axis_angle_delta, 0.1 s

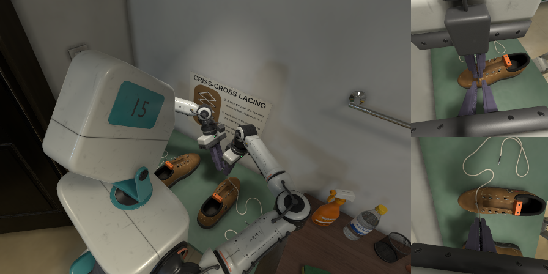R 497 -11 153, 0 14 -99, -100 -1 0, 4. L 496 28 153, -3 -53 -85, -100 -1 4, 14. Base. Camera -52 -315 924, 56 46 -68, 70 -71 9

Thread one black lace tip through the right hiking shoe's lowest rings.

right position: -0.2 -1.6 -0.6; rotation: -0.99 0.11 0.00 2.2; gripper: 0.0
left position: -0.1 0.7 0.0; rotation: -0.58 0.35 0.74 0.3
base: 0.0 0.0 0.0
